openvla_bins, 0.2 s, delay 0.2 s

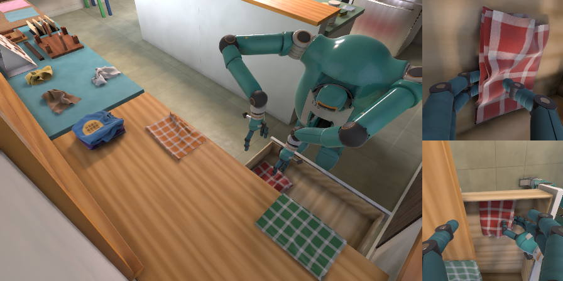R 210 3 1193, 6 74 67, 72 -50 48, 109, tips 0 -64 146, 12 62 147, -12 62 147. L 340 161 1300, -31 82 48, -66 18 -73, 29, tips 0 24 146, 12 -23 147, -12 -23 147. Base. Camera 1761, 0 -67 -74

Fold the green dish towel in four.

128 128 128 128 128 128 221 128 128 128 128 128 128 128 128 128 131 121 123 132 130 126 60 128 128 128 128 128 128 128 128 128 128 128 128
